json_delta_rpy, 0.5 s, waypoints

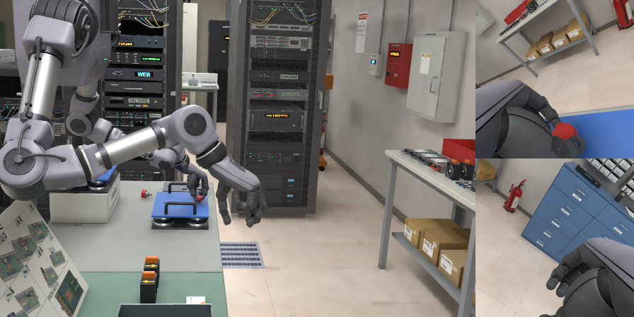R 427 -377 301, 0 1 -100, 100 0 0, 31, tips 15 24 125, 22 69 125, 5 69 125, -11 40 66, -27 37 59. L 335 471 76, -2 2 -100, -84 -54 0, 16, tips 39 -33 121, 23 -71 126, 5 -58 123, -12 -42 56, -27 -39 52. Base. Camera 343 -1383 668, 7 97 -23, 100 -7 4

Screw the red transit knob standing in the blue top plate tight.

{"right": {"position": {"x": 1.5, "y": -3.3, "z": 1.9}, "rotation": {"roll": -0.4, "pitch": -0.1, "yaw": 0.1}, "thumb": {"thumb_x": 0.0, "thumb_y": 0.1, "thumb_z": 0.0}, "index": {"index_x": -0.2, "index_y": 0.7, "index_z": -0.3}, "middle": {"middle_x": 0.0, "middle_y": -0.1, "middle_z": 0.4}, "ring": {"ring_x": -0.1, "ring_y": 0.0, "ring_z": -0.6}, "little": {"little_x": -0.3, "little_y": 0.0, "little_z": -0.5}}, "left": {"position": {"x": 6.1, "y": -8.9, "z": 1.9}, "rotation": {"roll": -0.8, "pitch": -1.0, "yaw": -32.4}, "grip": 0.00, "thumb": {"thumb_x": -16.8, "thumb_y": -29.3, "thumb_z": -12.5}, "index": {"index_x": -2.0, "index_y": 24.0, "index_z": -8.0}, "middle": {"middle_x": 0.0, "middle_y": 9.3, "middle_z": -6.1}, "ring": {"ring_x": 0.2, "ring_y": 0.3, "ring_z": 0.1}, "little": {"little_x": 0.1, "little_y": -0.4, "little_z": -0.3}}, "base": {"forward": -0.1, "left": -0.3, "turn_left": 0.0}}
